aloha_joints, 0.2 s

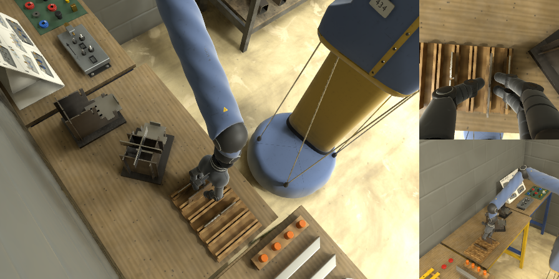R joints 93 26 -119 104 -61 -18 -98, 772 -96 84, 25 -3 -97, -11 -99 0, 18, tips 0 -21 176, 15 20 178, -15 20 178. Torso joints 866. Base. Camera 1037 78 1187, -34 -24 -91, -70 71 8
[1.631, 0.450, -2.076, 1.812, -1.063, -0.318, -1.705, 0.12, 0.000, -0.021, 0.176, 0.015, 0.020, 0.178, -0.015, 0.020, 0.178, 0.866, 0.000, 0.000, 0.000]

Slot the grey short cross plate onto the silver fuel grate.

[1.624, 0.451, -2.079, 1.807, -1.056, -0.324, -1.710, 0.12, 0.000, -0.021, 0.176, 0.015, 0.019, 0.178, -0.015, 0.020, 0.178, 0.866, 0.000, 0.000, 0.000]
